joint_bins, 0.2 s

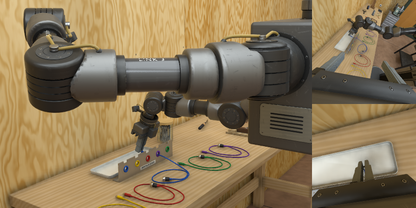R joints 48 1 -11 51 -23 -76 -148, 748 -192 42, 37 -1 -93, 0 -100 1, 6. L joints 89 52 -69 96 -65 35 -109, 552 209 366, 4 -81 -59, -98 -15 13, 110. Torso joints 790. Camera -243 1011 570, 59 -78 -22, -80 -60 -2

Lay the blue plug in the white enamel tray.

126 132 116 128 136 147 130 0 128 128 128 129 128 128 128 255 128
